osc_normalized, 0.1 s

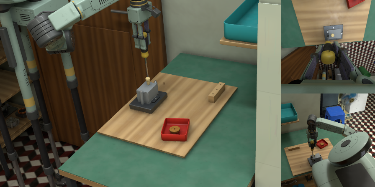R 613 39 260, 0 0 -100, -10 -100 0, 31. Base. Camera 1503 -1283 1008, -49 70 -52, 85 52 -11

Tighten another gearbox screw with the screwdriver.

[-0.002, -0.003, 0.000, -0.003, -0.003, -0.356, 1.00, 0.000, 0.000, 0.000]
